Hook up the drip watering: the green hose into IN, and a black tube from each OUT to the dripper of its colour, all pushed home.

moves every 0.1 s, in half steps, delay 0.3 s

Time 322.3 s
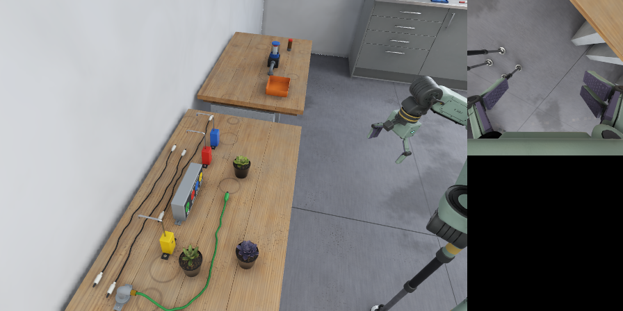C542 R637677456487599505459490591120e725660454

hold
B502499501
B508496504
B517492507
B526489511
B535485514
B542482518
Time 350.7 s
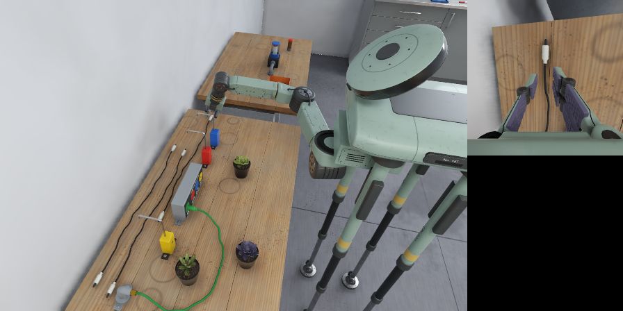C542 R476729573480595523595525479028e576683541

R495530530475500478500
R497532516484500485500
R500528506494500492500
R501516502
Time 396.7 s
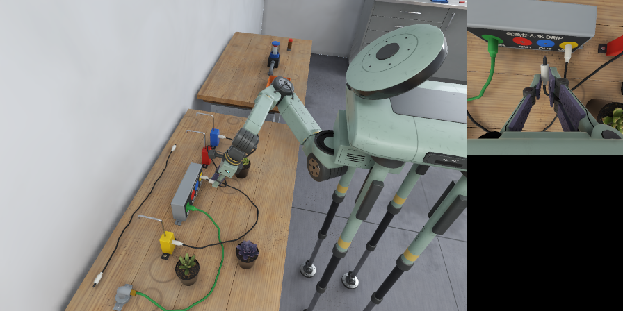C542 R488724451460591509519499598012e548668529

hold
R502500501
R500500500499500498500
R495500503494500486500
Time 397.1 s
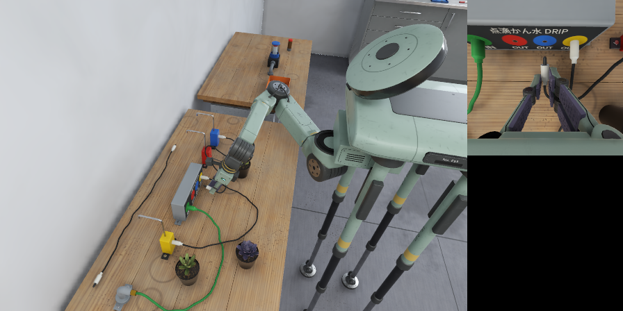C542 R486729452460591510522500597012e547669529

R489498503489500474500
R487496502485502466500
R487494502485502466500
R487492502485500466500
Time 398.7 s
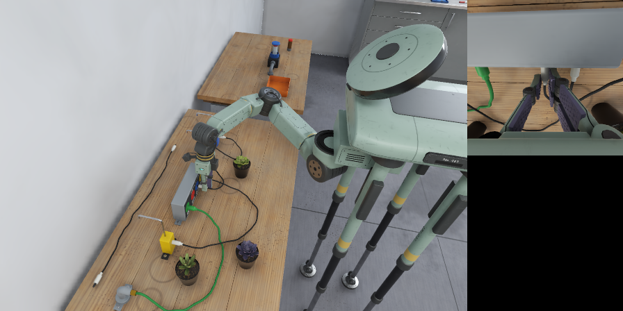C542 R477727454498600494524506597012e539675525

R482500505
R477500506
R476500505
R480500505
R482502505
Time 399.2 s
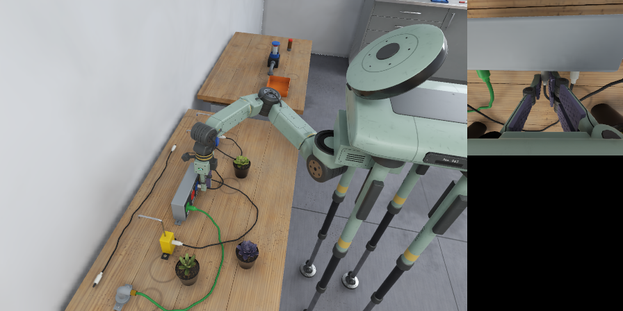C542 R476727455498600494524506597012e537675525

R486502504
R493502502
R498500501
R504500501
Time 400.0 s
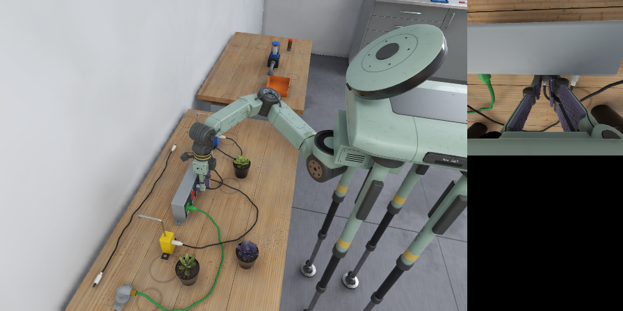C542 R476727455497600494524507597012e538675525

R504470501500502500500
R508450502500504500500
R510424503501516504500
R508404500500528508500
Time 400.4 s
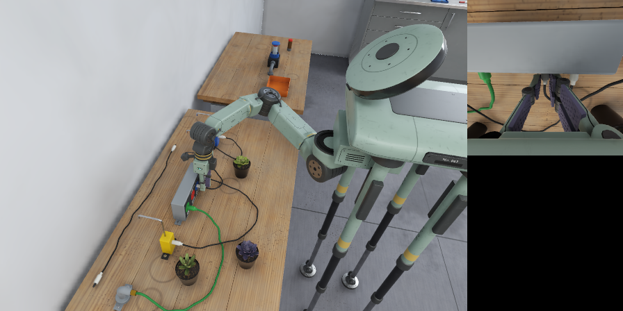C542 R476724455497600494524507597025e538673525

R503400503500532515500
R495410509501532517500e526450495
R480422525503534520500e529460500
R464440544502534521500
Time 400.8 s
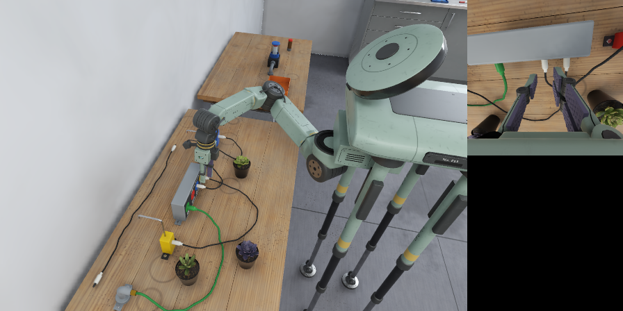C542 R478706455490599495540509591029e543663524

R453458559502534521500e522490509
R449472566501534519500e507518512
R446484572497536516500e503522511
R443492573497538512500e504510507
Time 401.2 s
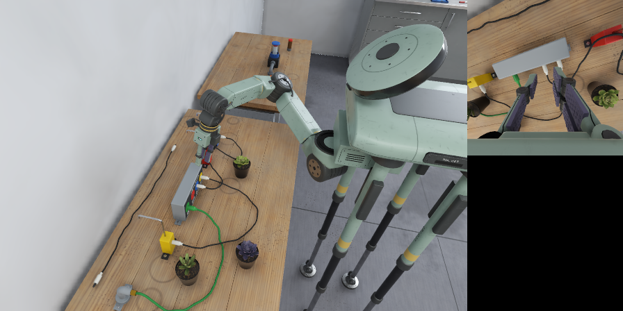C542 R471692464475597501559515579029e548656525

R443496575495540509500
R443500575494538507500
R445504574493538504500
R445506574491538504500
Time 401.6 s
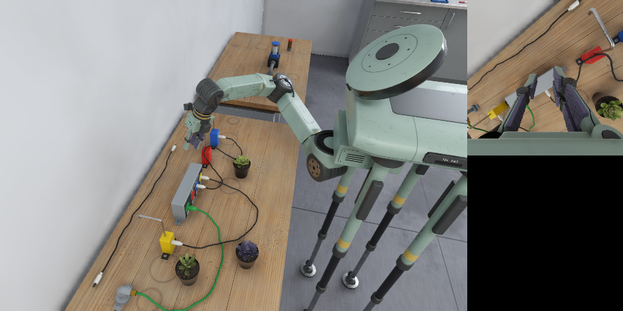C542 R459689479467594506577523559029e549659526

R445512574491538502500
R445522574492538500500
R449538566490536497500
R455552560489536495500
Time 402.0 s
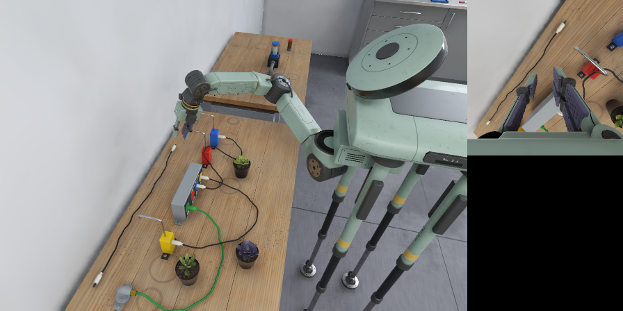C542 R448691495468594509590527534029e546660525

R463570549490536491500
R470582537490534491500
R480596525490536491500
R489598516490534493500
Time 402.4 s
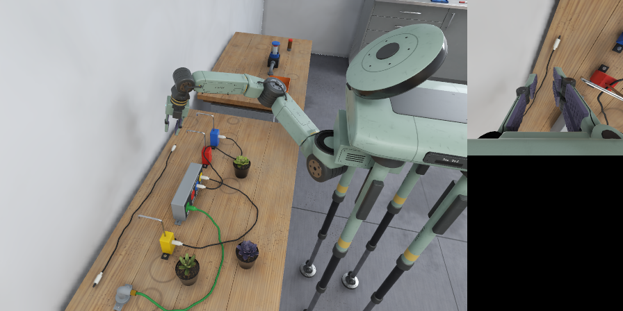C542 R438701508475596509597525507029e538665522

R494584505493526496500
R498564501496518499500
R501532498498510499500
hold
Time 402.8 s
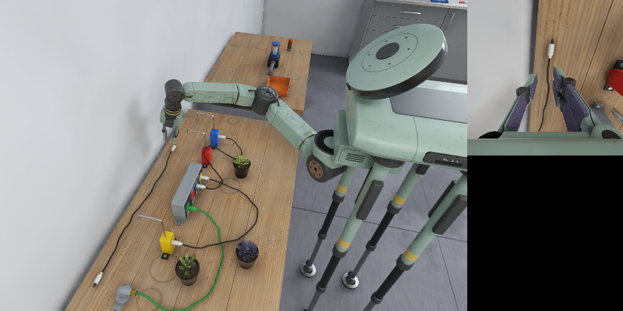C542 R435719512482598508597519484029e534674522

hold
R500500500
R501502502
R501510511497500495500
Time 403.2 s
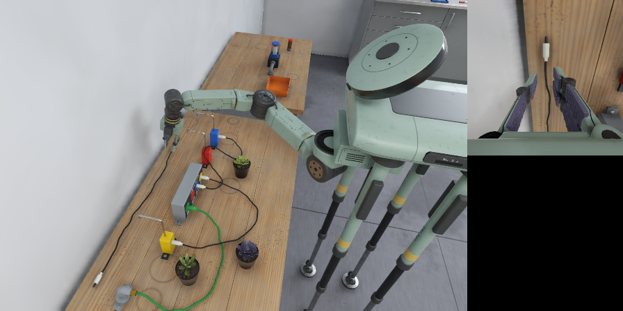C542 R435725512483598507596518477029e534676522

R500518521496500491500
R497526530494500486500
R497530532492500483500
R498536527492498483500
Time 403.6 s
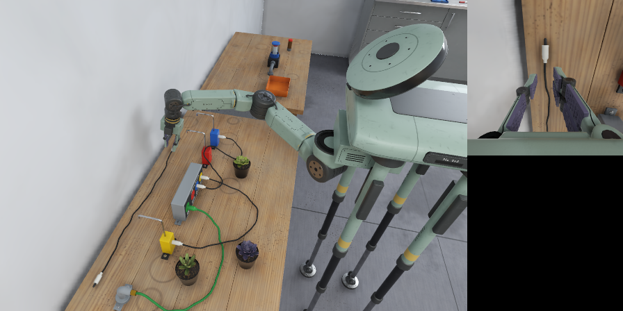C542 R435727515488599506596513477029e532677521

R501540519494498486500
R501534511496500491500
R499526504
R498512501
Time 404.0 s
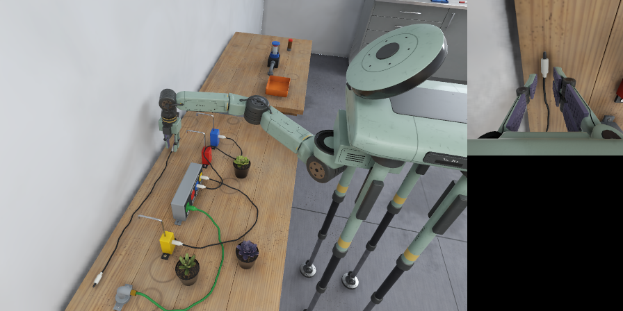C542 R435734520498600500597502478029e526681516

R499504502
hold
hold
R500500500500500500472
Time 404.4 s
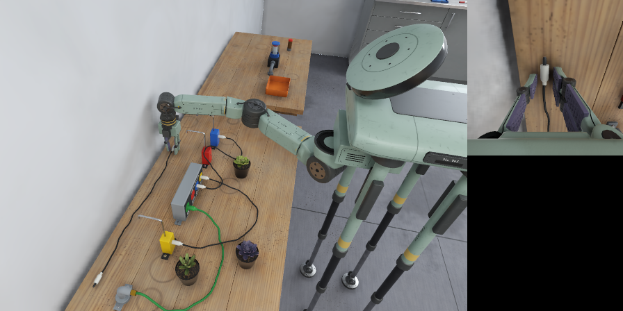C542 R435737520500600500597500477028e525683515

hold
hold
hold
hold
hold
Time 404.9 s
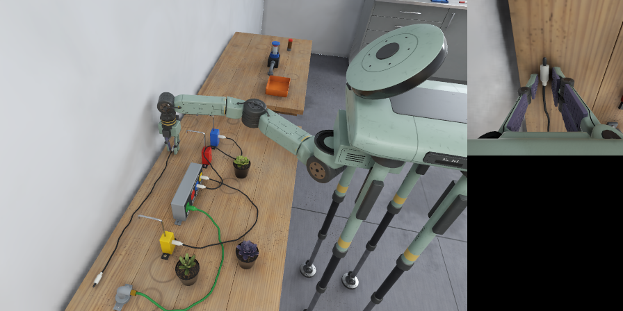C542 R435737520500600500597500477014e525683515

hold
hold
R499486498
R498464491500496500500
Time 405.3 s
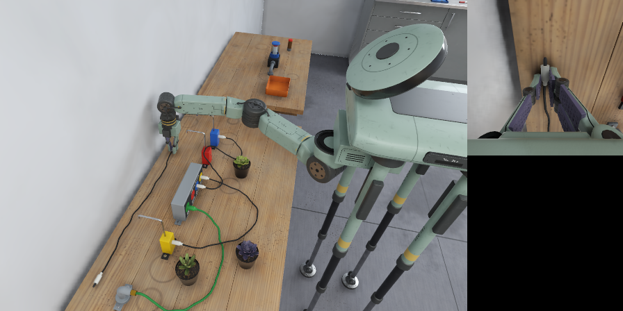C542 R435737520500600500597500477012e525683516

R495438480501488504500
R494418465504480509500
R490412455507474512500
R487416452509470517500
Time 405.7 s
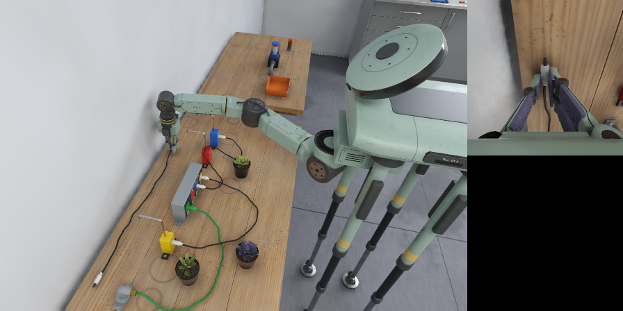C542 R434732519499600500598501479012e525679515

R489424451511470520500e520470510
R496428451510472522500
R508432450510470522500
R527436452511470520500
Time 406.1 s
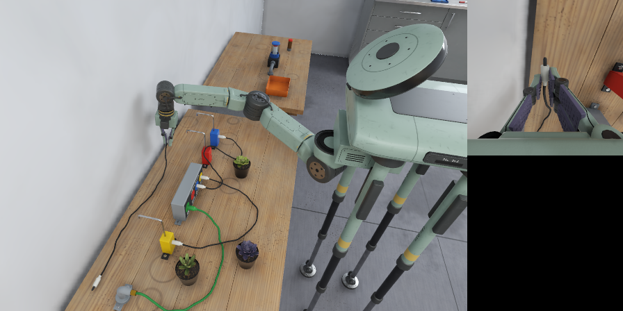C542 R432714510488599505599512499012e528671516

R546446457512470516500
R561454462512468510500
R574464468512466503500
R585474475511466499500
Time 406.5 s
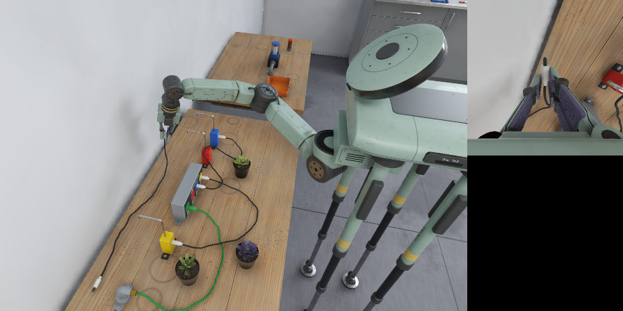C542 R436700499471595509594526522012e538665522

R591482481512466495500
R594488484511466491500
R594494486511466491500
R597498489511466491500
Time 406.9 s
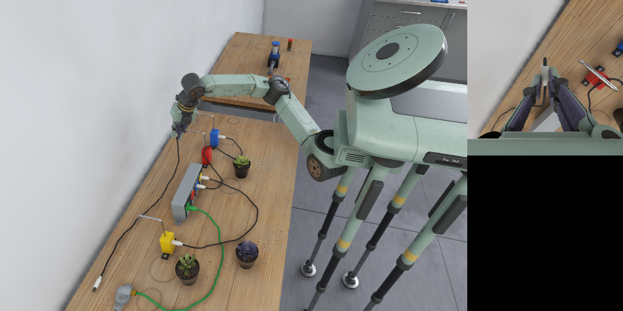C542 R452693493465593510584526547012e551661528

R596502493510466493500e560512524
R597506497510464493500e564520525
R594520507512466493500e569532529
R584536518512466495500e573542528
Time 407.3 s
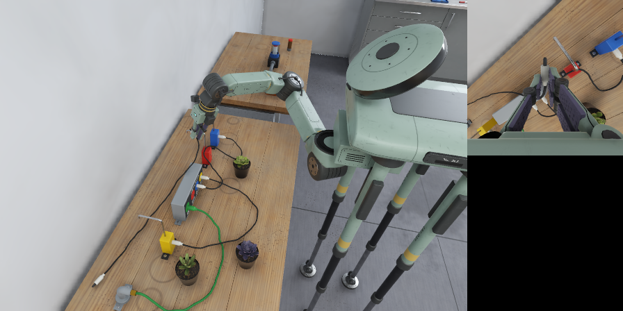C542 R472692490467594510571517568012e565661534

R564556529511466497500
R539576538509468498500
R519592535508470500500
R509604526508468500500
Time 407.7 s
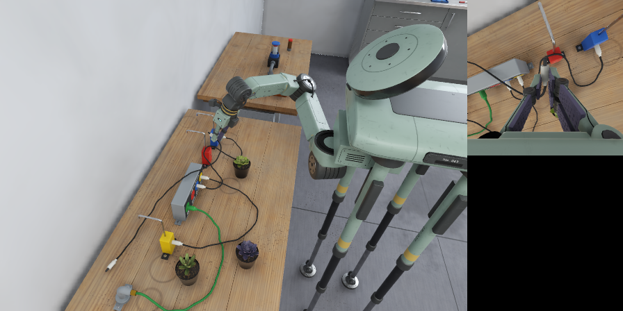C542 R492699493466594511548508587012e580670539

R506594516508472500500
R504574507506480500500
R501546502504488501500
R500520500
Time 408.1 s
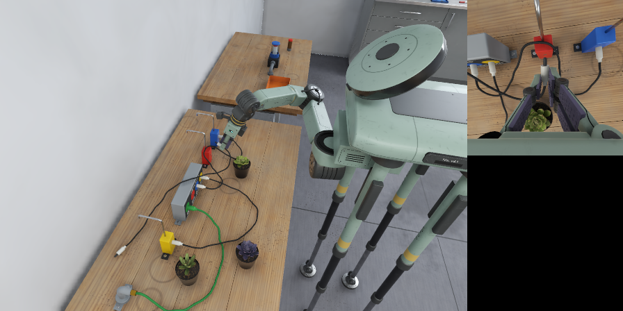C542 R495719499464593508528502596012e589685543

hold
hold
R500500500
hold
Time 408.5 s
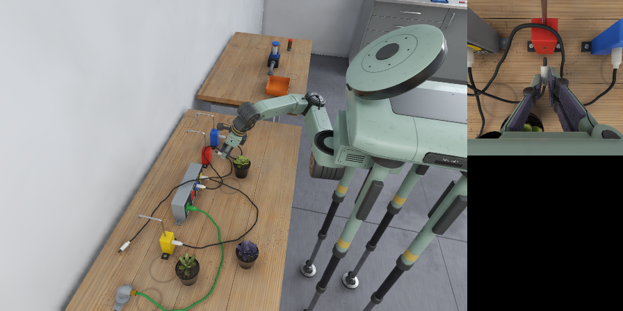C542 R495725499463593508522501597012e591689543

R500500500502500499500
R498504499507502490500
R496508499511502478500
R494510498515504471500
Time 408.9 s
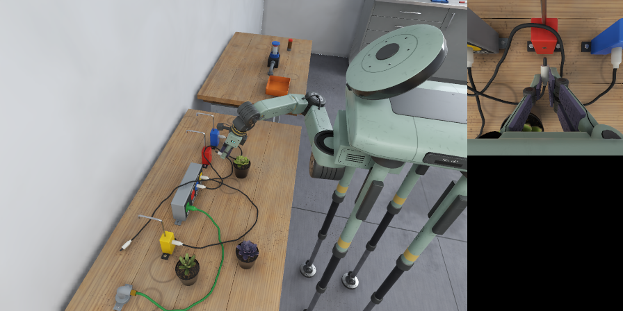C542 R495725499463593508523501597012e591688543

R492508500517504470500
R492506498517504470500e421442479
R492504498517504470500e425426470
R492500498519504470500e427432466
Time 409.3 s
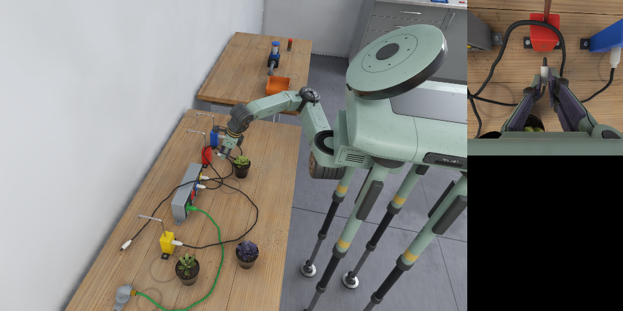C542 R494727499479596517524488596012e577679541

R492496500519504470500
R490496499512502481500
R487498500
R487500502
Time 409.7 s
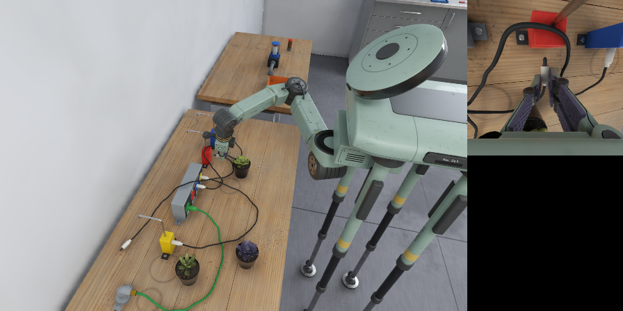C542 R492727499504595532521468592012e561666534

R486500504
R487500502
R487500502
R491500502
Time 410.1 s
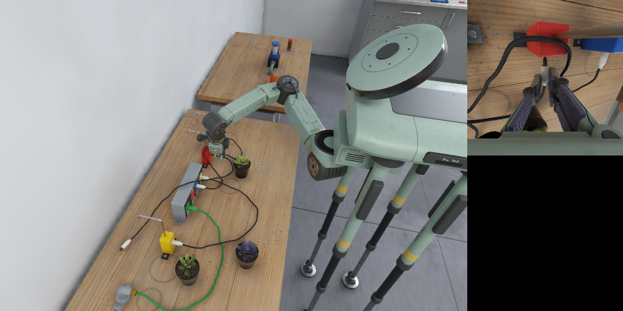C542 R490727499507594534521466592012e557665533

hold
hold
R489502503
R482502505
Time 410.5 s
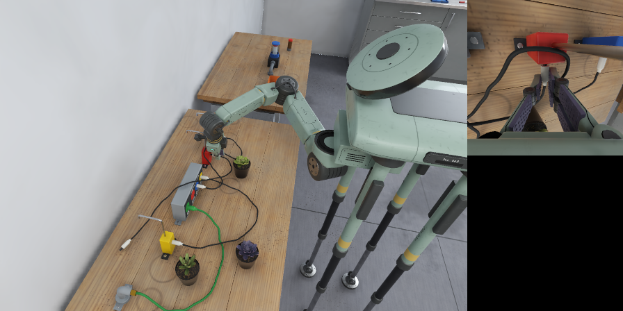C542 R488727499508594534521465592012e556665532

R476502505499500502500
R476502505
R471502506
R467502507
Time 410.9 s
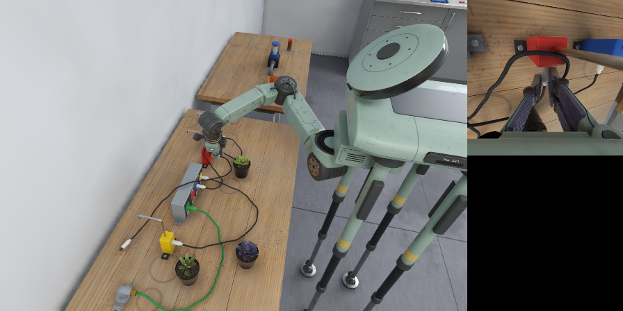C542 R487727500510594533521466592012e555666532

R467504507
hold
R482502503
R491502502
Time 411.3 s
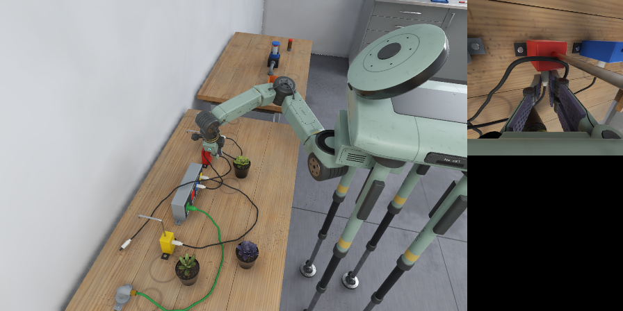C542 R486727500511594533520465592012e553666531

R498502499
R505500497
R505500497
hold
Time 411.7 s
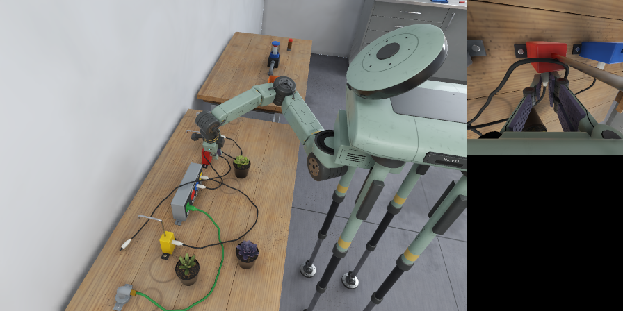C542 R486727500508594533521465591012e554666531

hold
R501498498500500500516
R499492496
R499474489
R498460485498498501500
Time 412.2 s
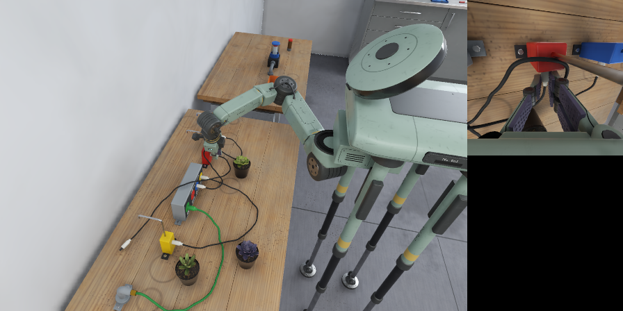C542 R486727500507594534521466591012e555665532

R494452479493492510500
R490450478486488521500
R489456482481486528500
R487464486481486530500
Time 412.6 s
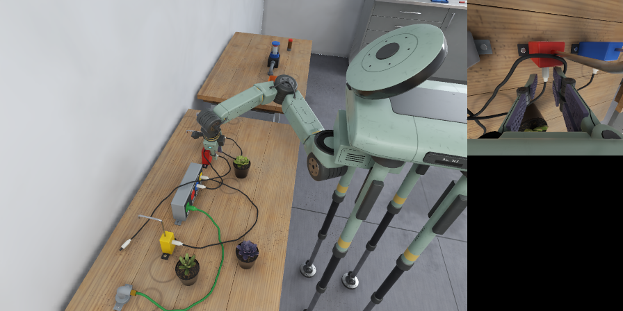C542 R485721497506594533521467592028e556662531

R486466485483484530500
R484462483483484528500
R478444477490480520500
R469426470497474512500
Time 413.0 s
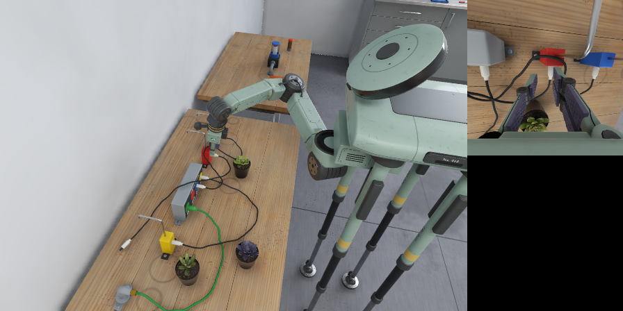C542 R483712493484597520516483597028e566665536

R463416462501472504500
R461414463504472501500
R467430470504478499500e453474474
R477450479502486499500e466482480
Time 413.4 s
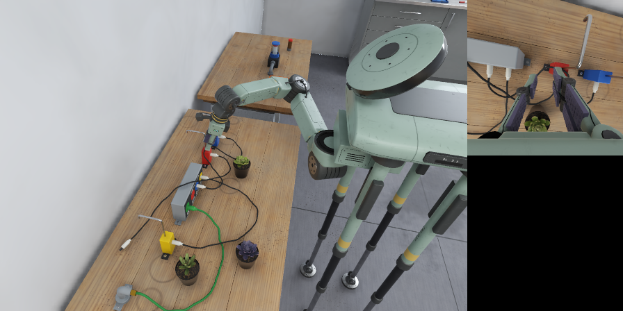C542 R476696487469595509499490599028e564663534

R486472490
R495490496502498501500
hold
hold
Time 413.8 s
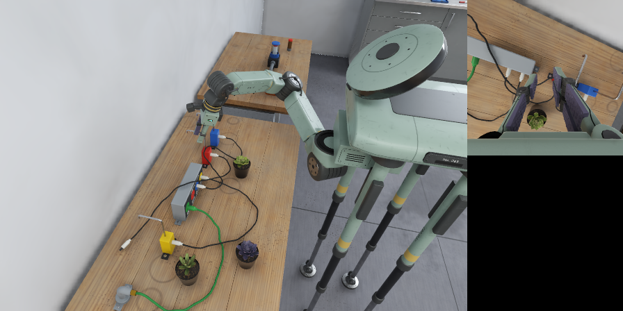C542 R471685482468595508487488598028e557658530

hold
hold
B500504500
B500510500
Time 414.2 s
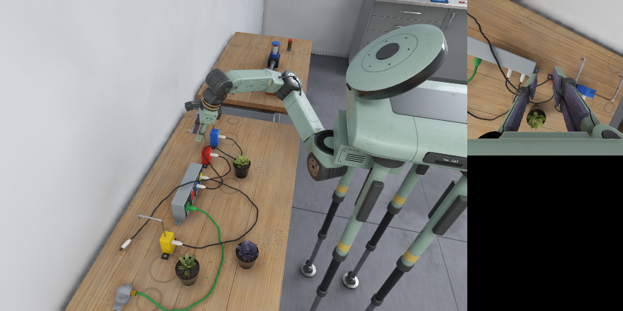C542 R471685482468594508487487598028e557658530

B500517500
B500523500
B501529500
B501534500
B501538500
